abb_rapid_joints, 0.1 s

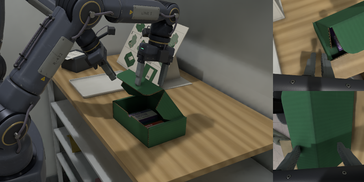R joints -22 44 -13 61 -9 93 -79, 527 -126 983, -23 -2 -97, 97 7 -23, 82. L joints -41 22 -12 114 -42 30 34, 467 40 955, 50 -13 -86, -40 -91 -10, 11. Torso joints 448. Base. Camera 17 -1002 1411, 42 80 -42, 89 -46 0
T_ROB_R: MoveAbsJ [-21.9,44.5,-12.6,61.0,-8.7,93.0,-79.4], vmax, fine, tool0;
T_ROB_R: g_MoveTo 81.6;
T_ROB_L: MoveAbsJ [-40.5,21.7,-11.6,113.9,-42.3,30.0,34.2], vmax, fine, tool0;
T_ROB_L: g_MoveTo 11.2;
Set_torso [447.6];
Set_base [0.0,0.0,0.0];

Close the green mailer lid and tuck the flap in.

T_ROB_R: MoveAbsJ [-22.0,43.7,-12.6,63.5,-8.8,91.2,-79.1], vmax, fine, tool0;
T_ROB_R: g_MoveTo 80.2;
T_ROB_L: MoveAbsJ [-32.2,22.1,-5.6,111.6,-35.8,31.8,17.3], vmax, fine, tool0;
T_ROB_L: g_MoveTo 16.7;
